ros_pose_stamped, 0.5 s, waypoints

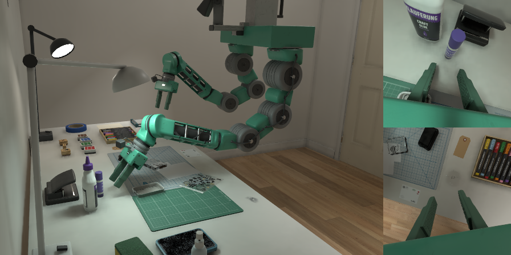R 427 -154 929, 26 22 -94, 64 -77 0, 48. L 676 369 788, 62 16 -77, 25 -97 0, 48. Base. Camera 682 1486 1298, -23 -93 -27, -97 24 2
right_pose: {position: {x: 0.4274, y: -0.1541, z: 0.9287}, orientation: {x: -0.926, y: -0.335, z: -0.163, w: 0.058}}
right_gripper: {position: 0.0485}
left_pose: {position: {x: 0.6761, y: 0.3687, z: 0.7881}, orientation: {x: -0.933, y: -0.119, z: -0.338, w: 0.044}}
left_gripper: {position: 0.0476}
base: {forward: 0.0000, left: 0.0000, turn_left: 0.000}

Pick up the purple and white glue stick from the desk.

right_pose: {position: {x: 0.4268, y: -0.1541, z: 0.9288}, orientation: {x: -0.926, y: -0.335, z: -0.163, w: 0.058}}
left_pose: {position: {x: 0.7170, y: 0.3791, z: 0.7718}, orientation: {x: -0.933, y: -0.114, z: -0.340, w: 0.043}}
base: {forward: -0.0001, left: 0.0001, turn_left: 0.000}
